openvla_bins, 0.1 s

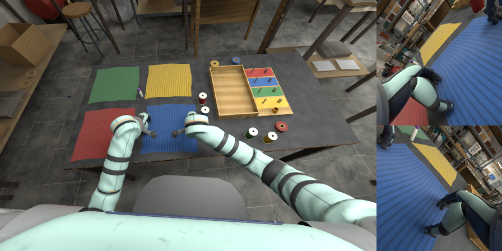R 13 -3 639, 1 44 90, -4 -90 44, 52, tips 13 7 105, 18 72 106, 4 72 105. L -187 3 638, 1 44 90, 3 90 -44, 53, tips 12 -7 104, 18 -72 105, 3 -72 105. Base. Camera 583, -1 -45 -89

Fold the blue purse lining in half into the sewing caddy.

128 128 129 128 128 128 168 128 128 128 128 128 128 128 128 128 128 128 129 128 128 128 167 128 128 128 128 128 128 128 128 128 128 128 128
